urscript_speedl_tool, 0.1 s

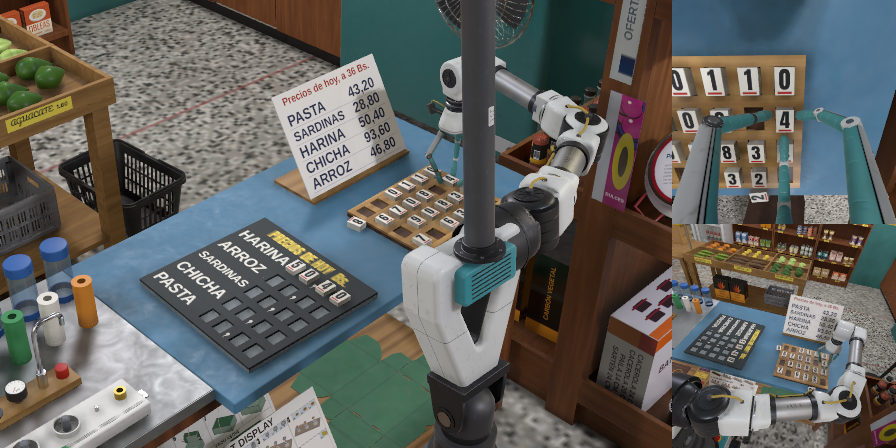R 301 1351 2152, 0 100 0, 97 0 25, 42, tips 0 -28 200, 23 14 199, -23 14 199. Base. Camera 1383, 0 57 82, 100 -1 0

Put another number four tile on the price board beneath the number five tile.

speedl(in_tool([0.000, 0.000, 0.000, 0.00, 0.00, 0.00]), a=5)
rq_move(193)
set_thumb([0.000, 0.000, 0.000])
set_index([0.000, 0.000, 0.000])
set_middle([0.000, 0.000, 0.000])
set_base([0.000, 0.000, 0.00])
